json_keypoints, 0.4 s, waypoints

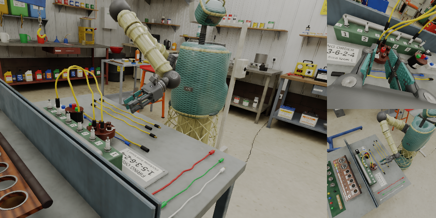R 762 -80 165, 79 -44 -44, -45 -89 8, 30. Base. Camera 1486 367 467, -87 -36 -34, -41 91 11
{"arm": {"points": [667.4, -27.7, 217.5, 773.1, -58.1, 163.3, 750.2, -102.9, 167.3]}, "base": [0.0, 0.0, 0.000]}

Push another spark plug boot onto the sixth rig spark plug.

{"arm": {"points": [692.7, -34.1, 271.2, 752.9, -56.2, 166.5, 729.6, -101.2, 175.2]}}
